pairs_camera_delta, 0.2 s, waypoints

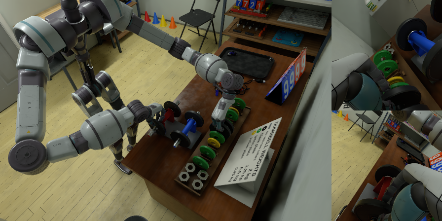R -55 58 1209, 11 63 77, 58 -67 46, 27, tips 22 34 153, 30 82 155, 6 82 154. L 296 83 1170, 23 71 67, 57 -65 49, 9, tips 22 -37 153, 30 -67 154, 6 -67 156. Base. Camera 1090, -9 -65 -75

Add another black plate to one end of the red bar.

R: position x=-1 y=-1 z=+0 rotation rx=-0.1 ry=+0.1 rz=-0.1 thumb thumb_x=+0 thumb_y=+0 thumb_z=+0 index index_x=+0 index_y=+0 index_z=+0 middle middle_x=+0 middle_y=+0 middle_z=+0 | L: position x=-4 y=-28 z=-32 rotation rx=-0.1 ry=+0.2 rz=-0.2 grip=-9 thumb thumb_x=+4 thumb_y=-37 thumb_z=-15 index index_x=-1 index_y=+23 index_z=-11 middle middle_x=+1 middle_y=+16 middle_z=-9 | base forward=+0 left=+0 turn_left=+0.0
